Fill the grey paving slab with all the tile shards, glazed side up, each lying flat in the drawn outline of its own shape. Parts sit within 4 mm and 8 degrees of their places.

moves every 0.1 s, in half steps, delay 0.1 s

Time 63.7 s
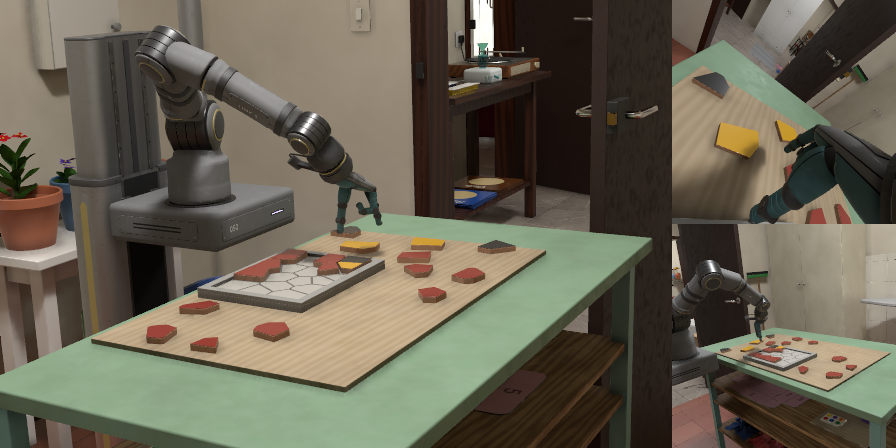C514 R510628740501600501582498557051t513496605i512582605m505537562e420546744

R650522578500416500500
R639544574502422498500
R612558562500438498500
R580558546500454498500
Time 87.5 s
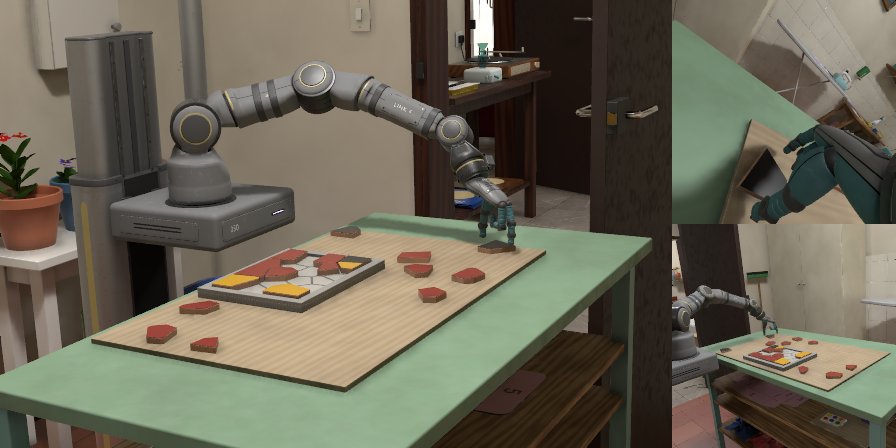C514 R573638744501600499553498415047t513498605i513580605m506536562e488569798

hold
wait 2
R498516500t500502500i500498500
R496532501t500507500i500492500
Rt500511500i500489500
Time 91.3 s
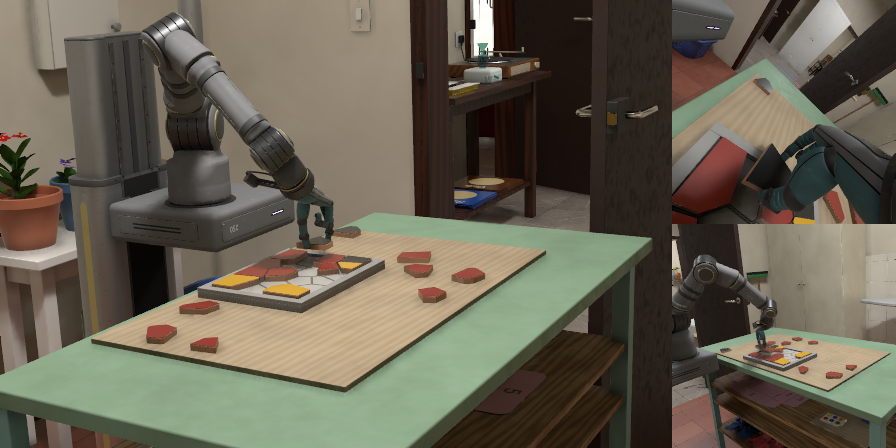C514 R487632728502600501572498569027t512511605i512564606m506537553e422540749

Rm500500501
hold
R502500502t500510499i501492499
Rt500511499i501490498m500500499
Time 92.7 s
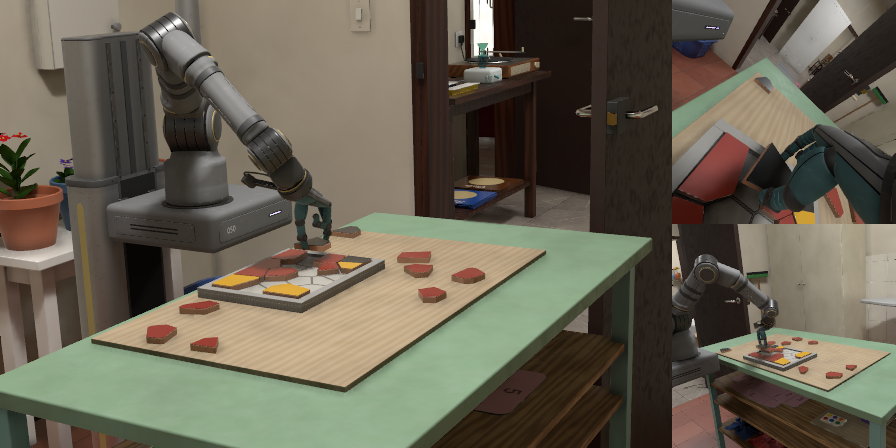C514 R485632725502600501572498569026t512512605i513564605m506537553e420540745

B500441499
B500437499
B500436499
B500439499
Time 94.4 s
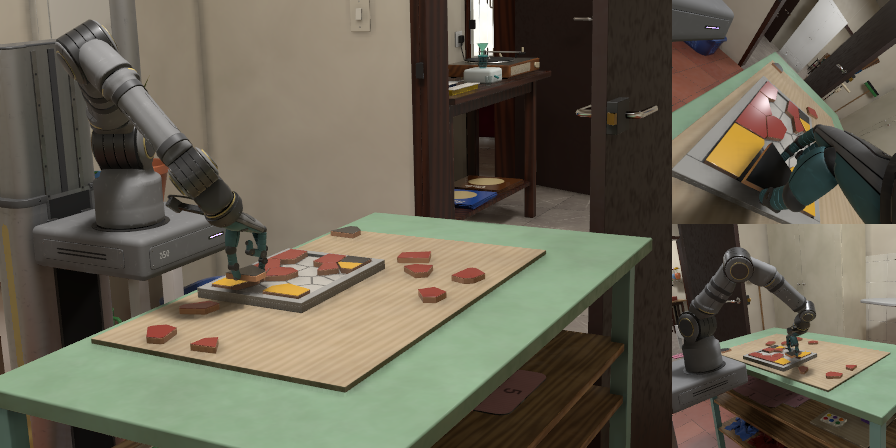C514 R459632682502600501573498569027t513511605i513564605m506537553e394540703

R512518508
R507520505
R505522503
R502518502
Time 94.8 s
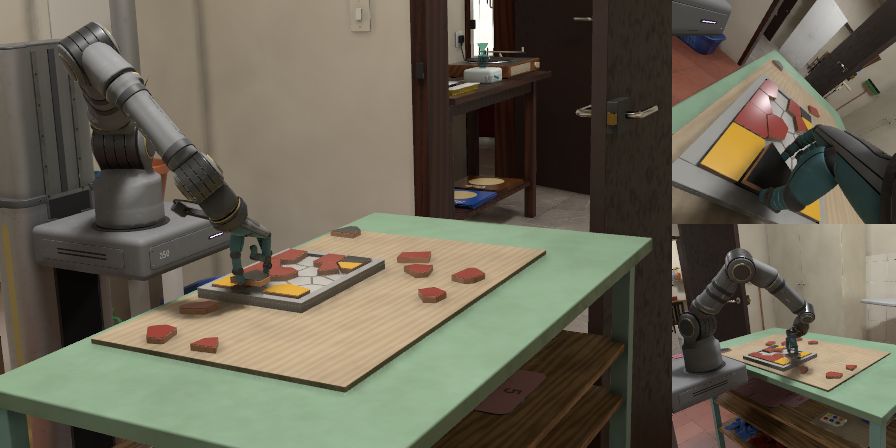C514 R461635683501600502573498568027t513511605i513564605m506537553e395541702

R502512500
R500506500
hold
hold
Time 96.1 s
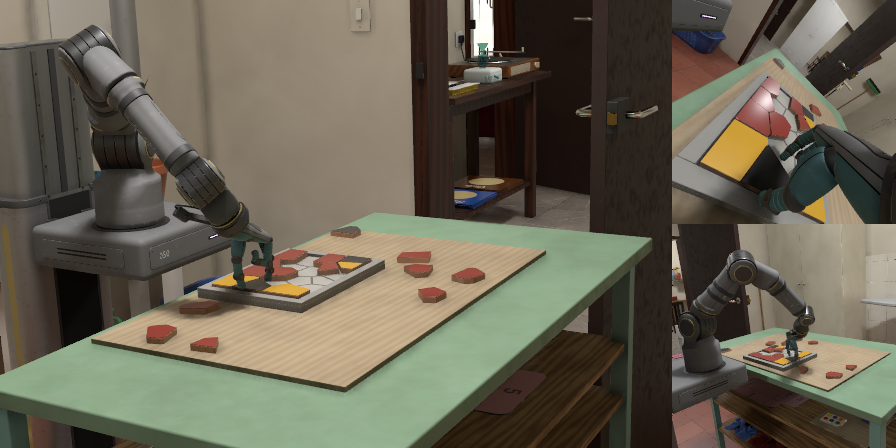C514 R461636683501600501573498568030t512509605i513567605m506537553e396542701

R467456450509558504500t500486500i500516500m500498506
R449474425514586507500t500487499i500512500m500499506
R432490402518612506500t500492499i500508499m500500505
R423498392522626506500
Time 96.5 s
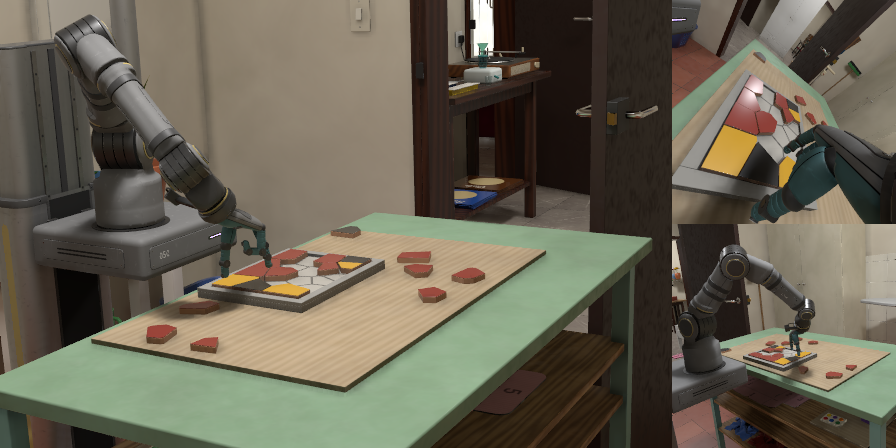C514 R457630678499600505587498549051t512496605i513583606m506536559e392537706

R418500385523634501500
R416500383524636497500
R413500382523638493500m500500501
R414504384522636489500
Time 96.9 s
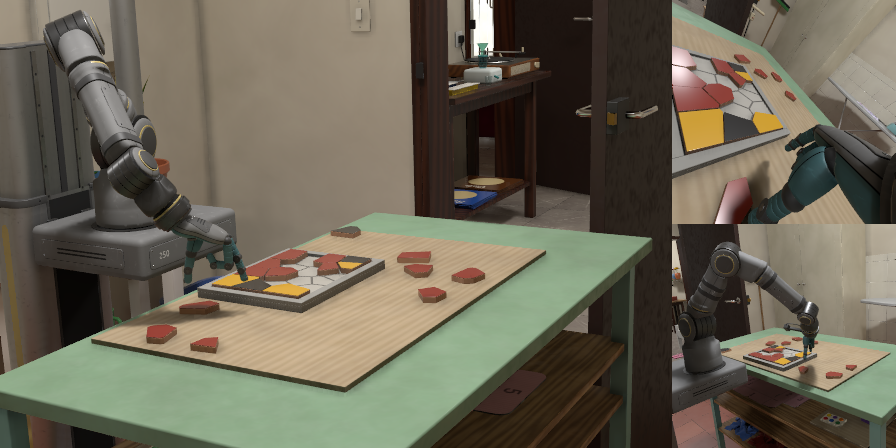C514 R445629661505599516598498482055t512493604i513585605m506536562e387536709

R415518389517632486500
R420536396515624484500
R435550418510602488500
R453554443506574490500
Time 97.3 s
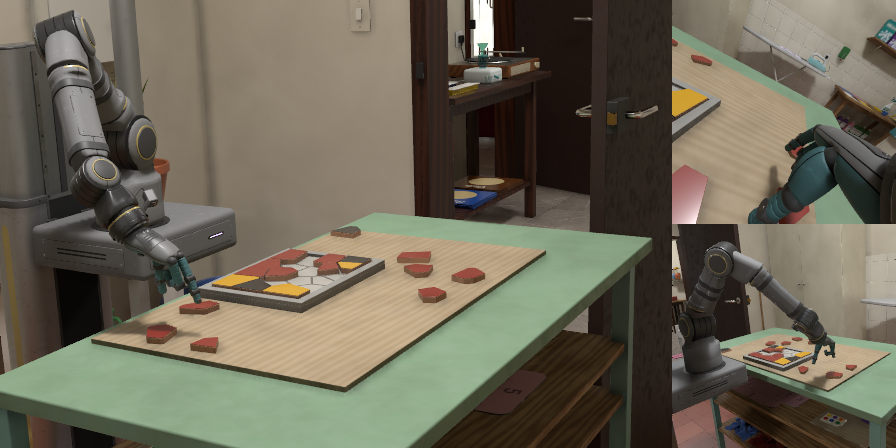C514 R433631644524596516563498422055t512493604i513585605m506536562e383536709

R473540469503544495500
R486524485
hold
hold
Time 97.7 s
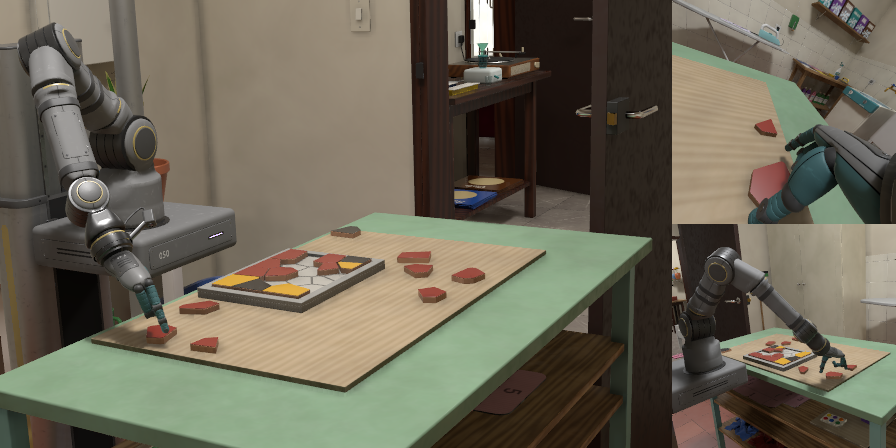C514 R427638636533594510534498406055t512493604i513585605m506536562e377541706

hold
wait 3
R504500501
hold
R504500499
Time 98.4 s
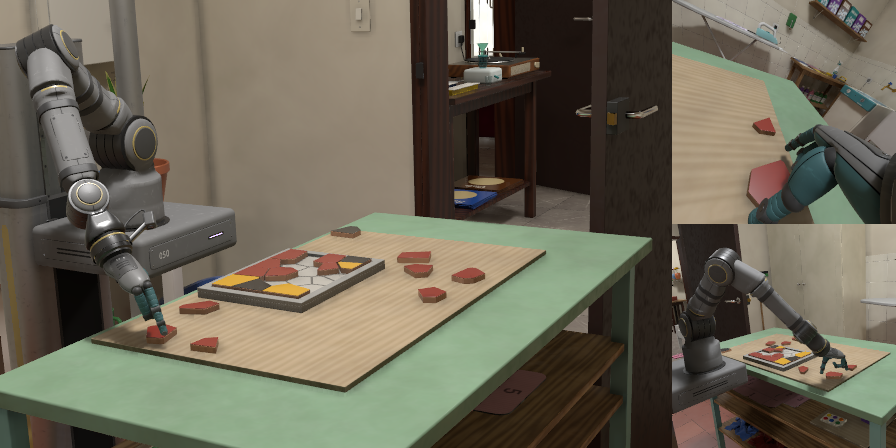C514 R426638636533594510533498406055t512493604i513585605m506536562e376541706

hold
hold
hold
R500516500t500505501i500495501
R500530502t500510501i500490501
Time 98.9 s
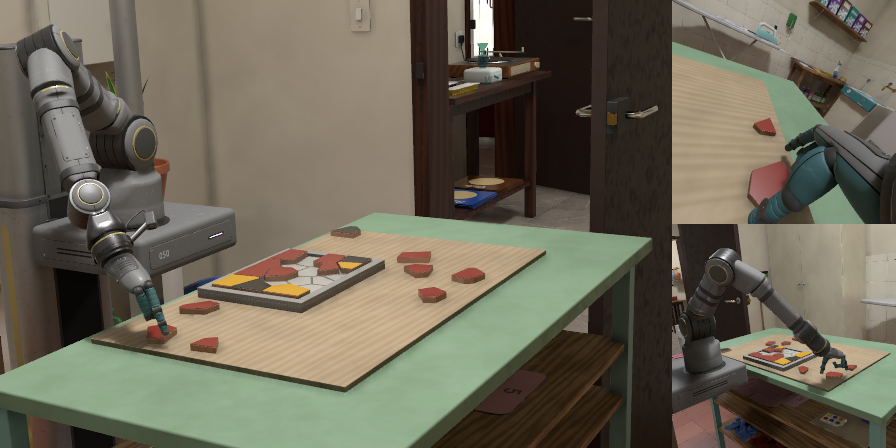C514 R427639636533594510533498406055t512493604i513585605m506536562e376541706

Rt500508501i500492501
R500516500t500505501m500500499
Rt500499499i500501499m500501500
Rt500502499i500498499
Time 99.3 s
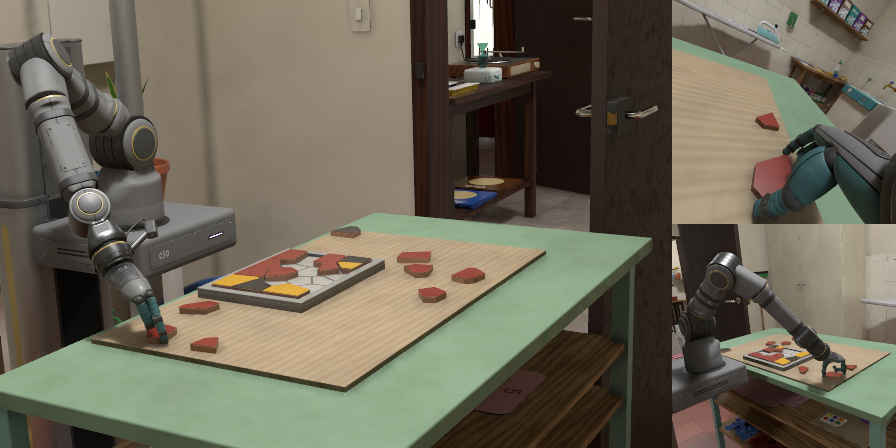C514 R427642636533594510533498406043t512501605i513577606m506536562e373545704

R500498500t500501499i500497499
R500494500t500504500i500495500
R500486500t500501500i500498500
R502474502500498498500t500506501i500494501m500499499
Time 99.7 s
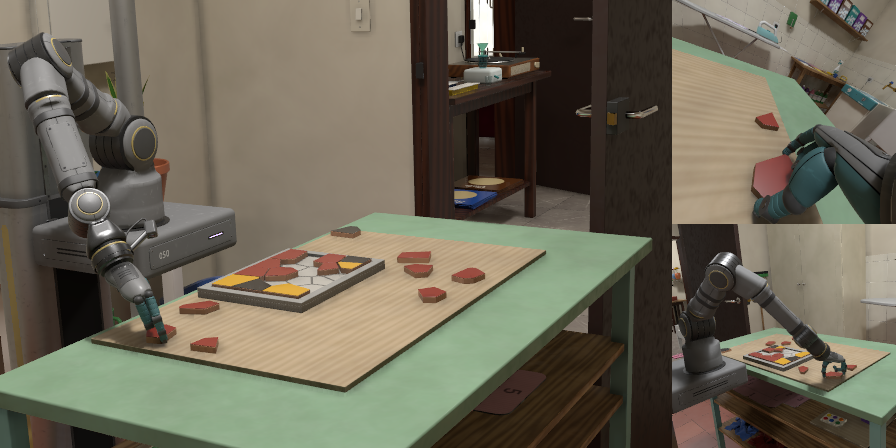C514 R427642636533594510533498406041t512502604i513574605m506537562e373545704

R511456512500488498500t501511500i501489500m500500497
R522442526500472500500t501514500i501486500
R544434552500442500500m500500497
R568436579500412500500m500500497
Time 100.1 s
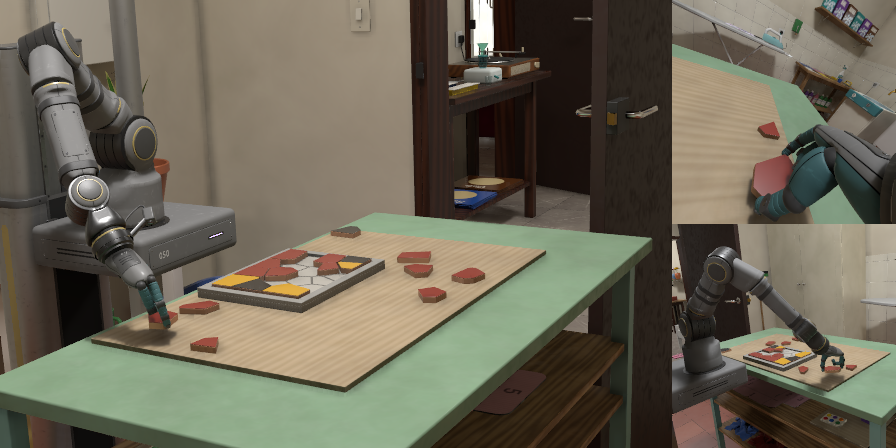C514 R428635638532594512541497409038t513504605i513573605m506537560e377540707

R585454602500386500500
R595474619500370502500m500500497
R601490626500362502500
R603498629502358502500
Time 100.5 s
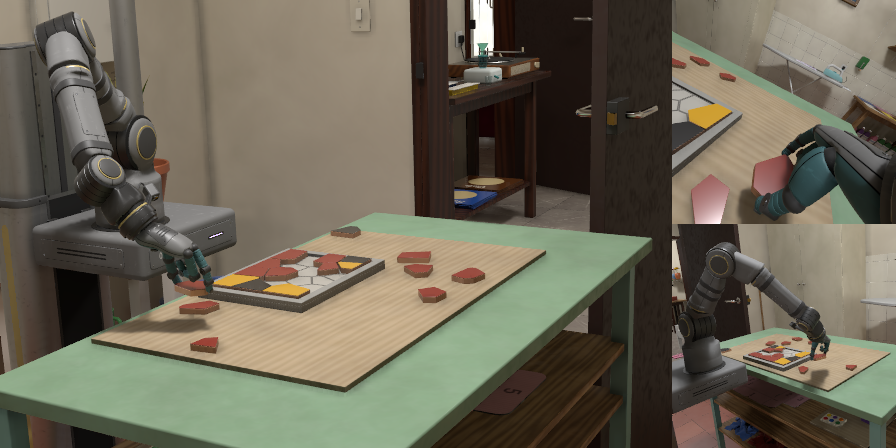C514 R441628654520594527584497446038t513504605i513573605m506537557e384536709

R604500631502356500500m500500498
R604500633502356500500
R604500633500356500500
R604500633500358500500m500501498
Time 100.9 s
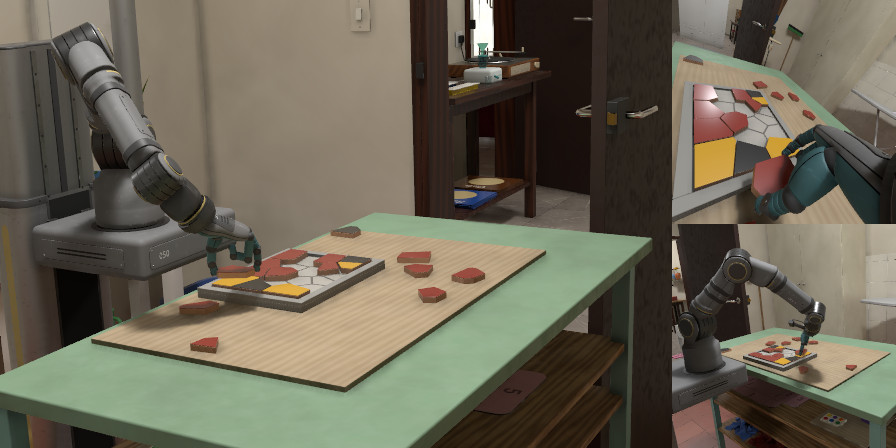C514 R456628674496594534598498519038t513504605i513573605m506537555e392541702

R605500635500358500500
R603502635500360502500
R600508632500364502500
R592516623500374500500
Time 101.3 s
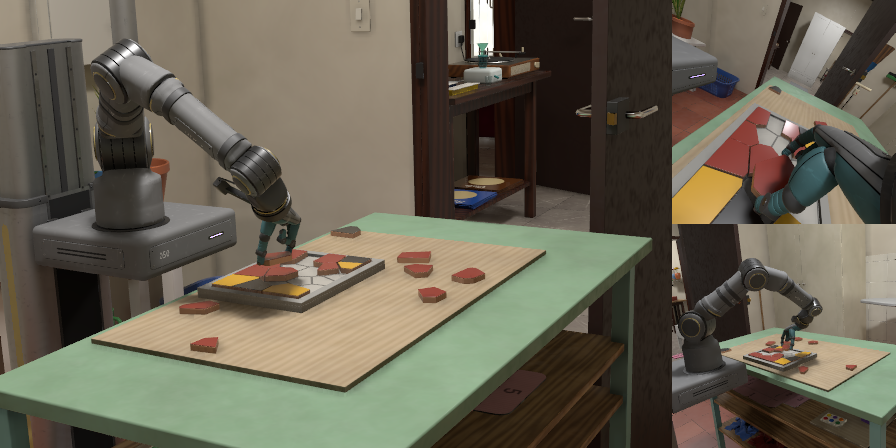C514 R472629694473594521558498581039t513504605i513573605m506538553e410548697

R573530601500398500500
R552538573500426500500
R530532543500456500500
hold
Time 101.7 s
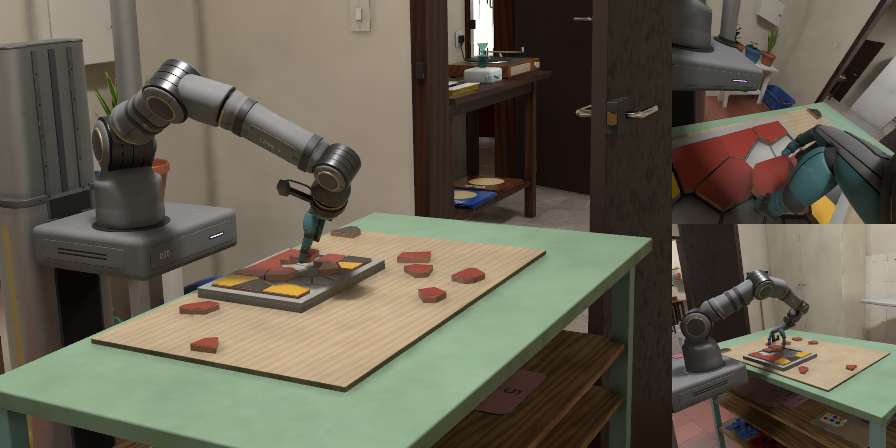C514 R483633708466594504508498600039t513504605i513573605m506538553e430558700

hold
R500502502
hold
hold
hold
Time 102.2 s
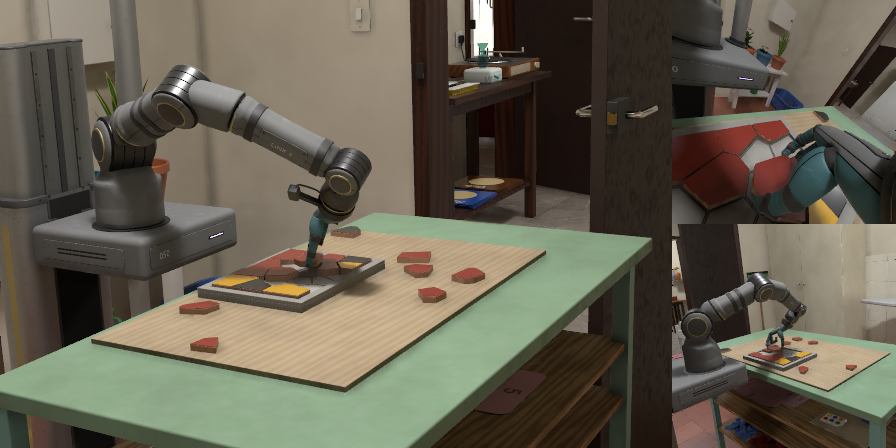C514 R484635710466594502502498600039t513504605i513573605m506538553e433561702

hold
R498498498
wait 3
R498500500500504500500
R496504501500506500500
R496514501
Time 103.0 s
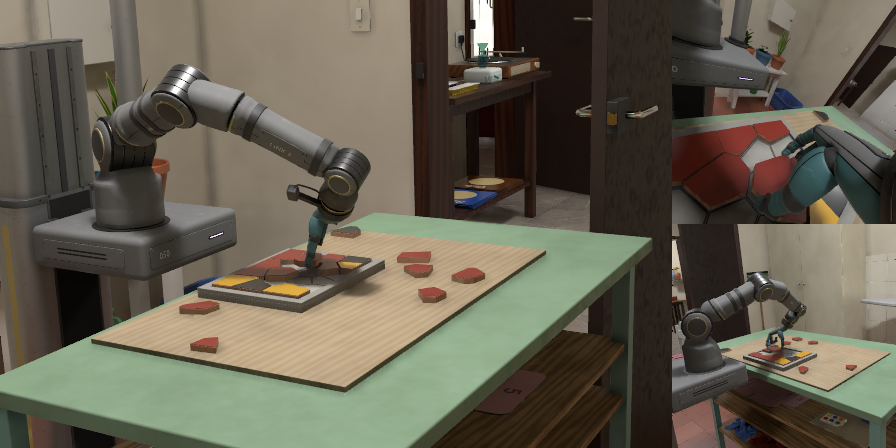C514 R483635710466594503503498600039t513504605i513573605m506538553e433560702

R498520500
R498522500
R500518500
hold
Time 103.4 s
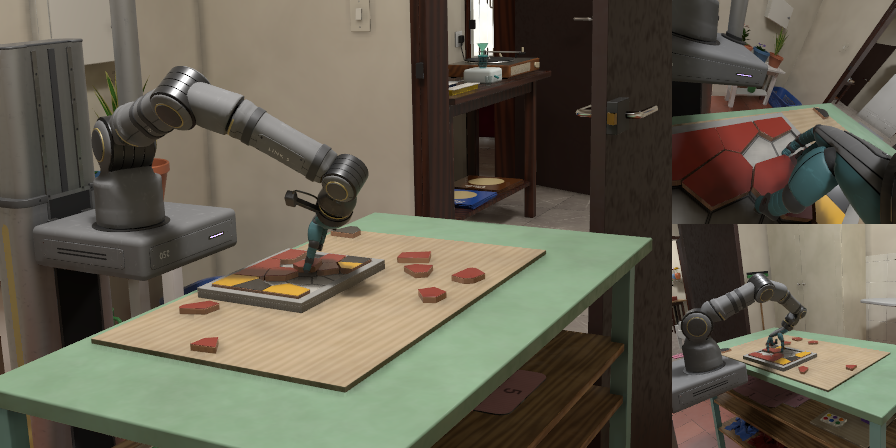C514 R483638710466594503505498600039t513504605i513573605m506538553e433561701

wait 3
Rt500509500i500490500
R500500498t500503500i500497500
Rt500499500i500501500
R500496498t500499500i500501500
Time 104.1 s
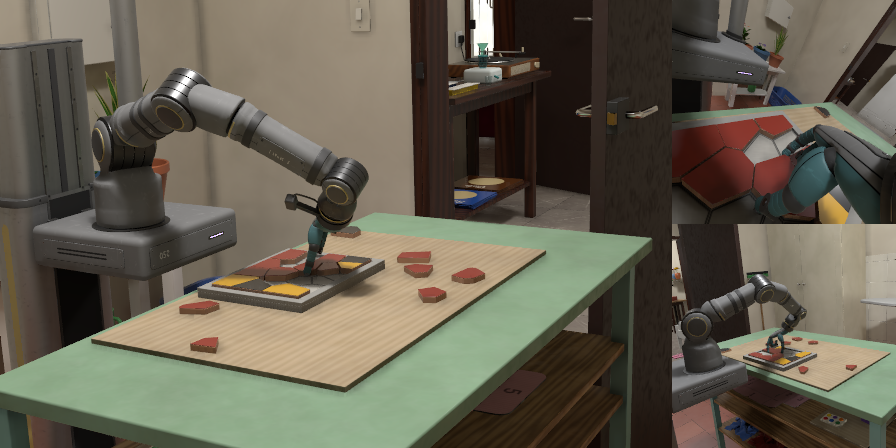C514 R483639710466594503505498600040t513503605i513574605m506538553e433562701

R500486500t500498500i500502500
R502472498500502500500t500498500i500502500
R512454491499510494500t500496500i500504500
R530442477499520488500t500498500i500504500m500499503
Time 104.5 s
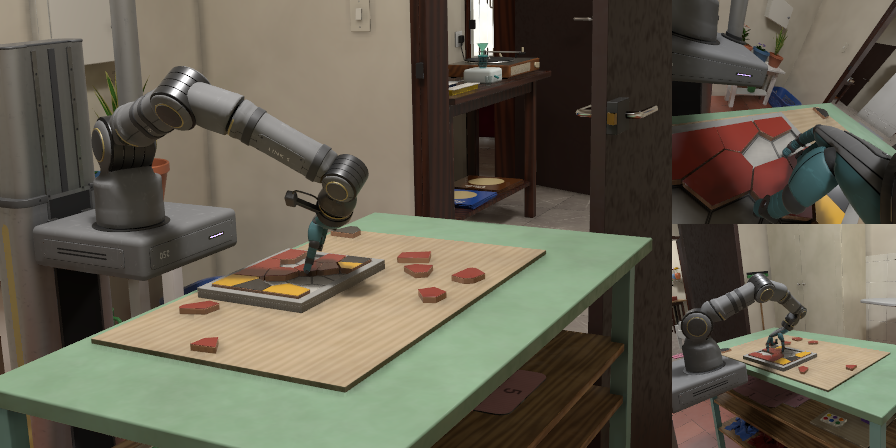C514 R483637710466594503505498600043t513501604i513576605m506538553e433561701

R562448454495544475500m500499506
R593464429492566463500i500502500m500498506
R619482409484584454500m500499506
R637492397477596450500t500499500m500500504
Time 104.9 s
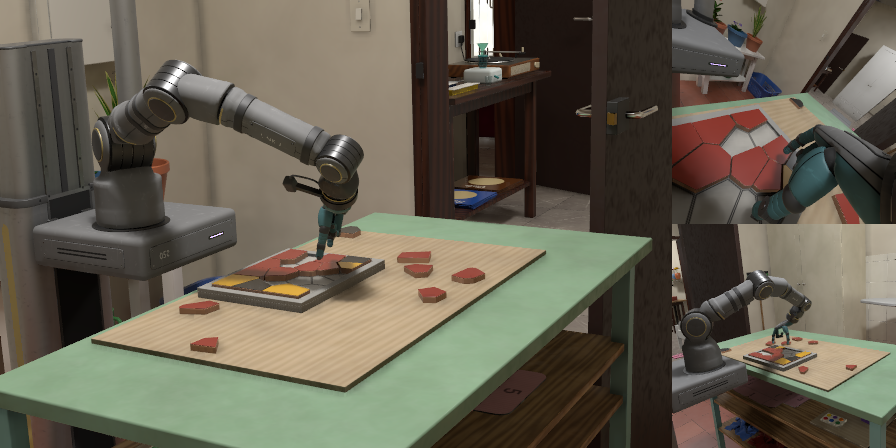C514 R493630703480598507528499596046t513499604i513580605m506536558e430558700

R647496393469602449500
R649500392463604451500
R647518395458600456500m500500501
R639536405455594463500
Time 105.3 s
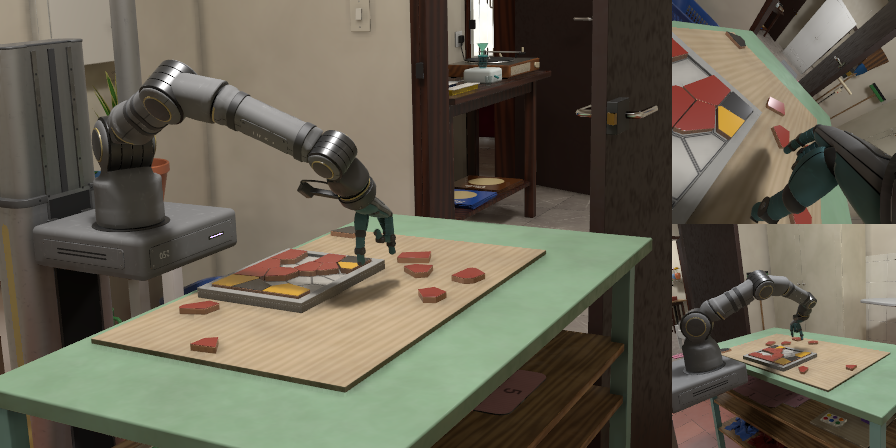C514 R516630687506600494572500569048t512498604i513580605m506536562e429558700

R614550422462576473500
R584550445470556482500
R550536467481534488500
R525522484
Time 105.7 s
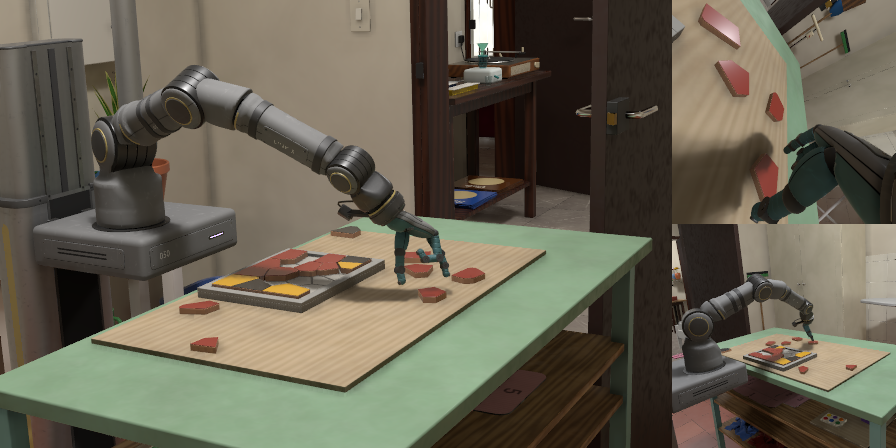C514 R533636674512595472593499536048t513498604i513580605m506536562e437561704

hold
hold
hold
hold
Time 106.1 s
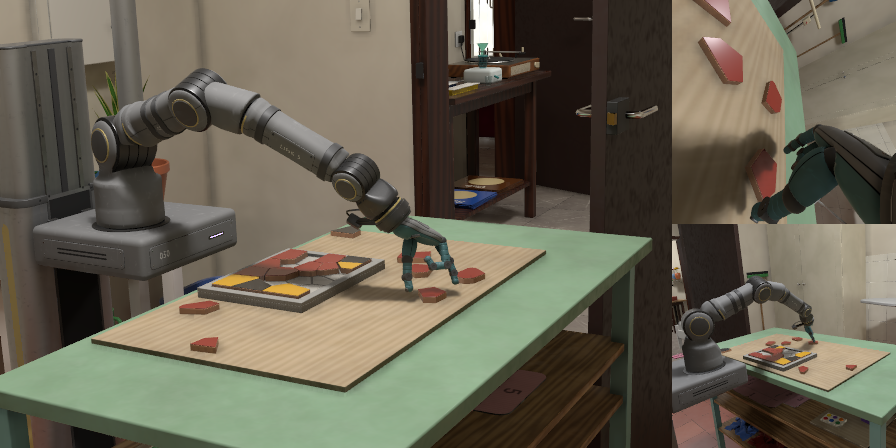C514 R535638673513594468595498531048t513498604i513580605m506536562e440563706

R500516500t500503500i500498500
R500530502t500509500i500492500
Rt500512500i500489500
Rt500511500i500489500
Rt500510500i500489500
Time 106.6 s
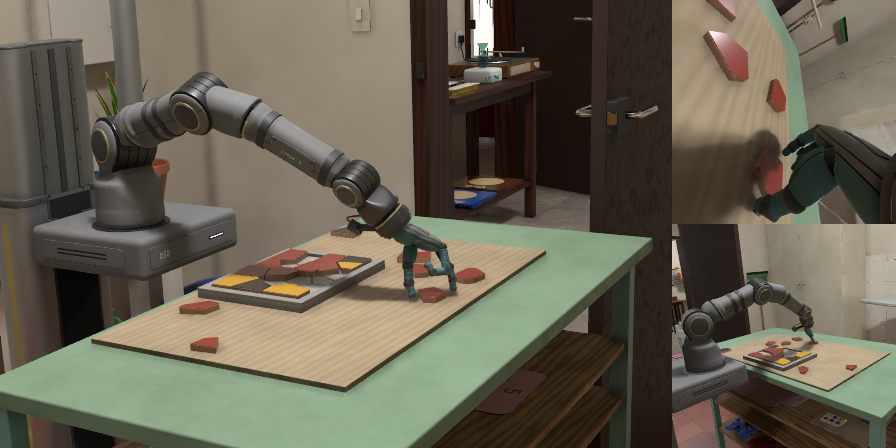C514 R535642673513594468595498531037t513505605i513574606m506536562e440564706

Rt500499500i500499500
R500498500500502500500t501504500i501495500m500500499
Rt501510499i501490499m500500497
Rt501513498i501487498
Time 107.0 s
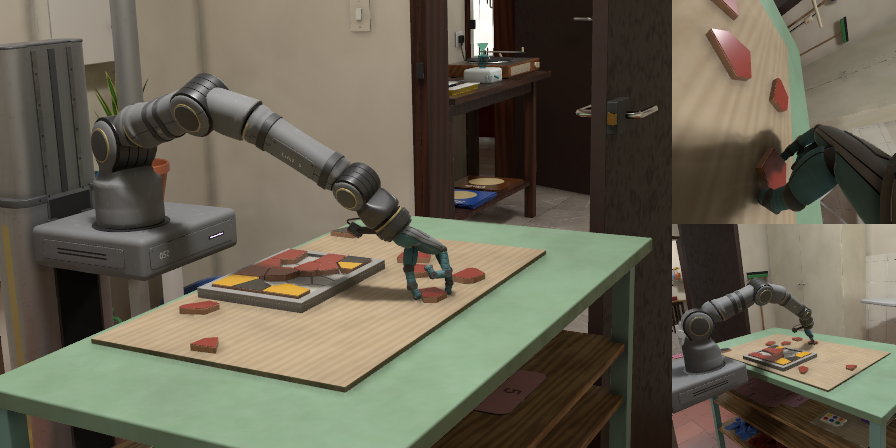C514 R535642673513594468595498531028t512511605i513566606m506536562e440565706

R500494500t501512498i501489498m500500497
R498486500t501513498i501487497m500500497
R498474498
R489456498500510500500t500513498m500500497
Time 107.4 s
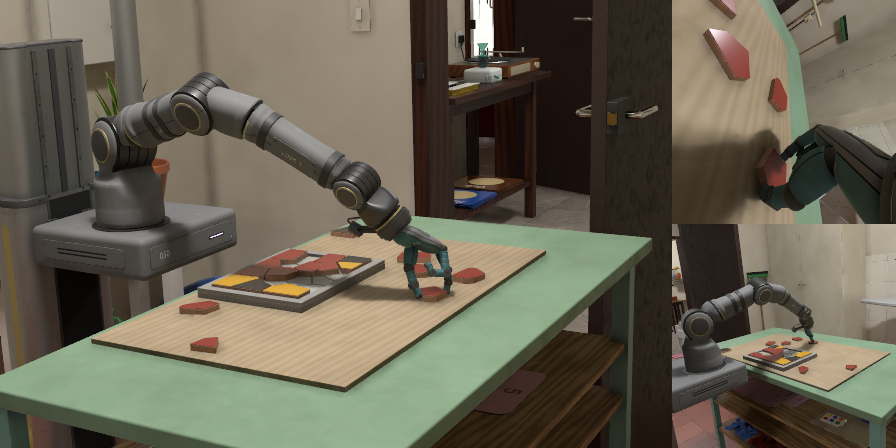C514 R536642673512594468595498530023t513514604i513563605m506536558e440564706

R481442498500524500500
R460438496498550502500
R441444494498574502500i501488498m500500498
R426460487500594500500
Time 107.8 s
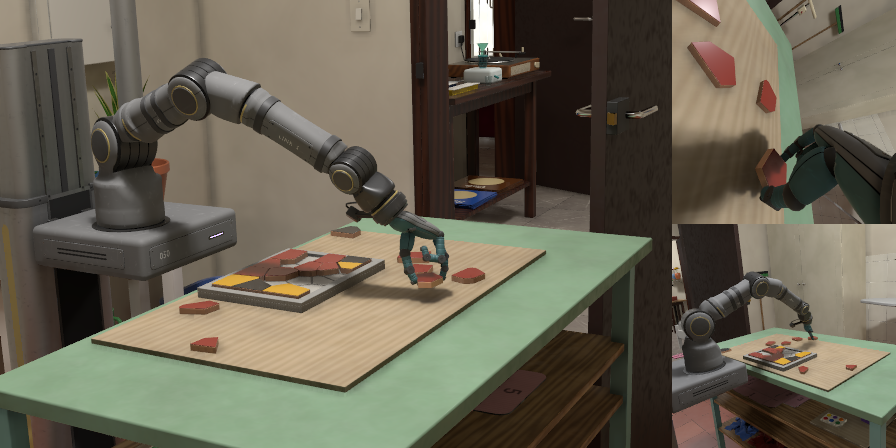C514 R533635673509594467598498521023t513514604i513562605m506536556e439556710

R417474483500606498500
R409482479500616498500m500501498
R407484477498622498500
R405480476495626497500
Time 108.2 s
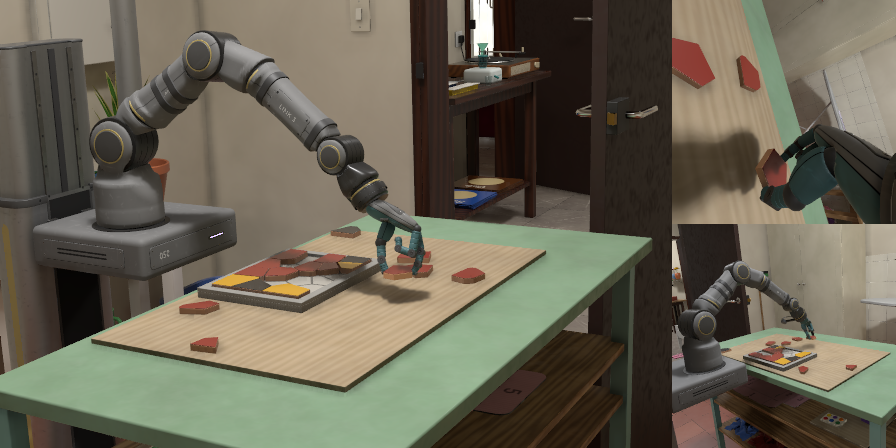C514 R520632672490594468595500470023t512514604i513563605m506537554e445546732

R403480476493630497500
R401482478494632499500
R399488479494636501500
R395492480496636501500
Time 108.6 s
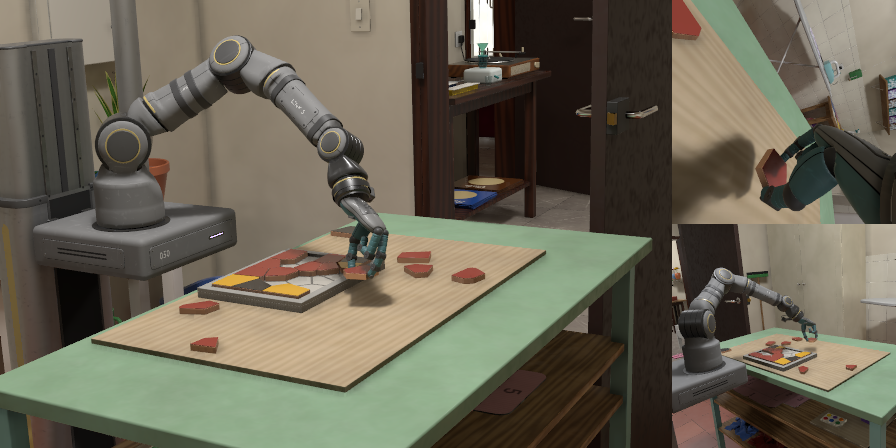C514 R504630669473594481556499417023t512514604i513563605m506537553e453553752

R391496478497636503500
R389498477498636502500
R387500477498636502500
R385502478500636502500
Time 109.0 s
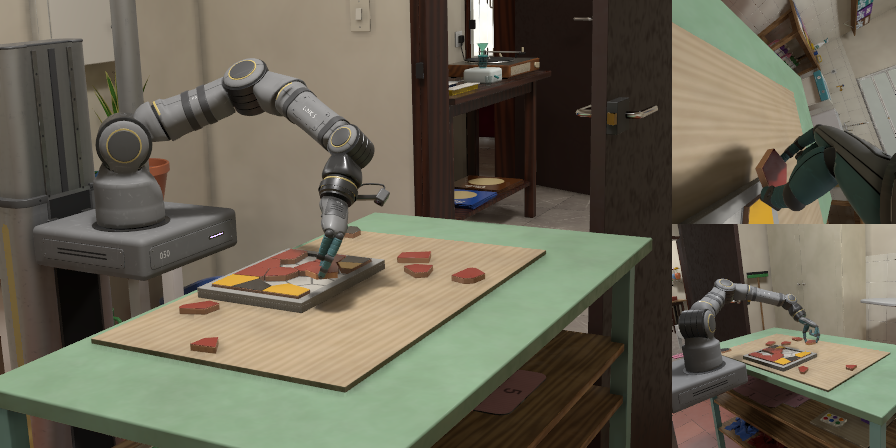C514 R488629666467594503488498401023t512514604i513563605m506537553e458564752

R385502480500636502500
R388500481501632504500e491536393
R394502482503624503500e482530397
R415512486502600502500e482526416
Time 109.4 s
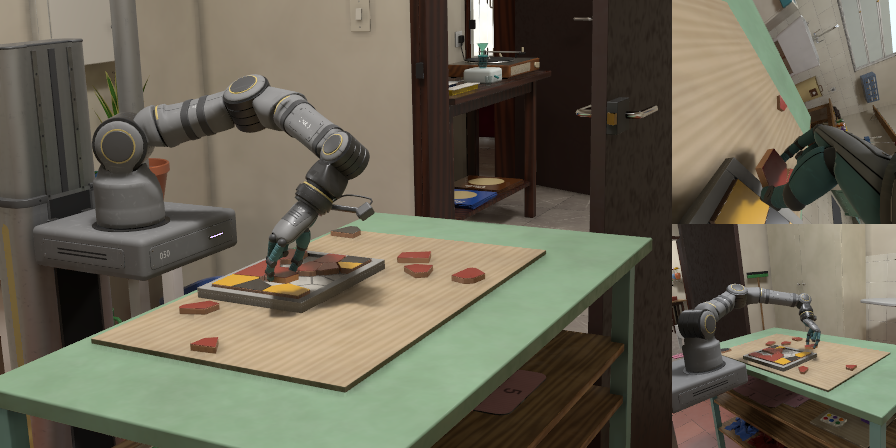C514 R471629664477594524425498433023t512514604i513563605m506537553e459570737

R436520489502572502500
R464520495500542502500
R481514498
hold
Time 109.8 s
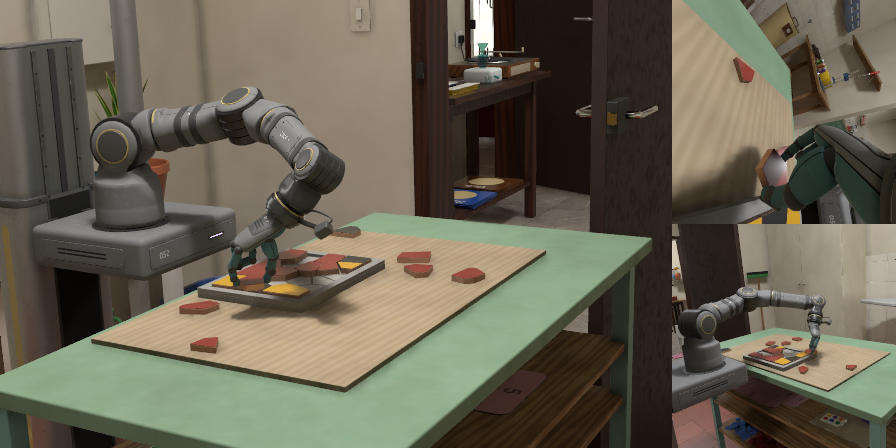C514 R460631662489594532404498473023t512514604i513563605m506537553e456573726

hold
hold
hold
B500504500
B500515500
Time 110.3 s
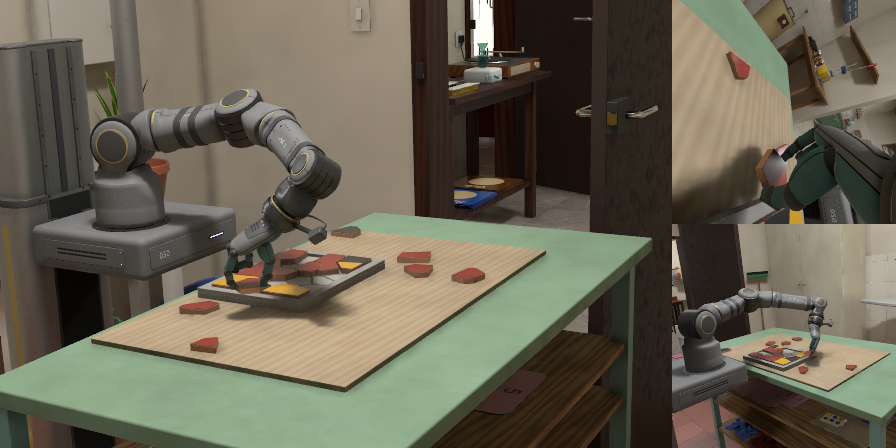C514 R459632662490594533403497477023t512514604i513563605m506537553e456574725

B500531501
B499545501
B499555501
B499558501
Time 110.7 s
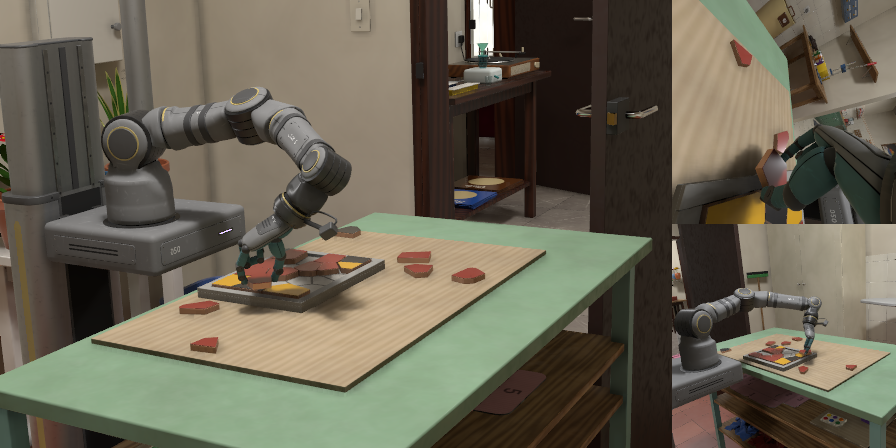C514 R465632671490594533403498476023t512514604i513563605m506537553e462574735

B499556502
B499548501
B500535501
B500519500
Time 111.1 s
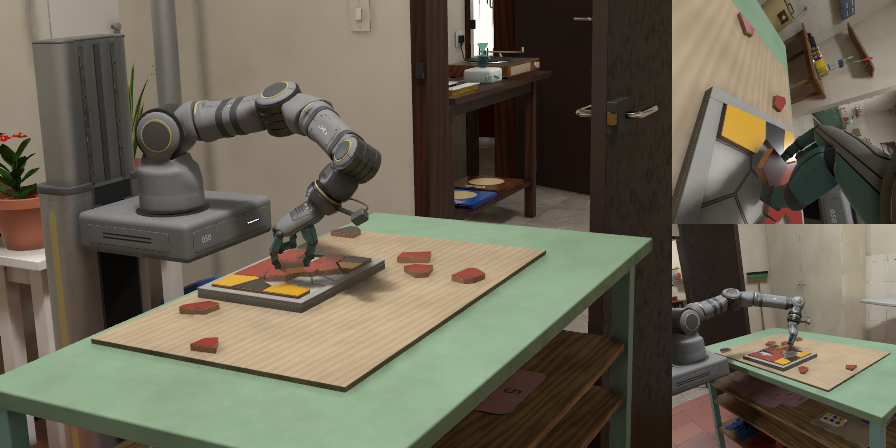C514 R477632692489594532403497476023t512514604i513563605m506537553e474574755

hold
hold
hold
hold
